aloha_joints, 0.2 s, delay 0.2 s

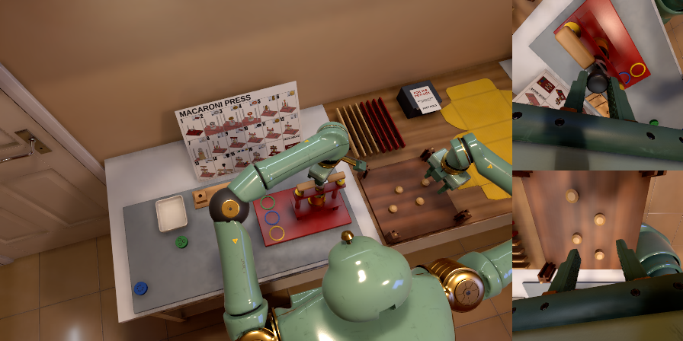R joints 131 86 -108 122 -124 121 -109, 385 -408 182, 0 0 -100, -97 -23 0, 50. L joints 127 2 -94 80 152 -112 -26, 462 -55 279, 1 0 -100, -64 76 0, 28. Torso joints 253. Base. Camera 75 193 1240, 43 -6 -90, -26 -96 -5
[2.224, 0.027, -1.641, 1.392, 2.655, -1.948, -0.451, 0.26, 2.279, 1.507, -1.893, 2.130, -2.169, 2.115, -1.898, 0.46, 0.253, 0.000, 0.000, 0.000]

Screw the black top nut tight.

[2.072, 0.025, -1.446, 1.390, 2.612, -2.173, -1.044, 0.14, 2.280, 1.507, -1.893, 2.131, -2.169, 2.116, -1.897, 0.46, 0.253, 0.000, 0.000, 0.000]
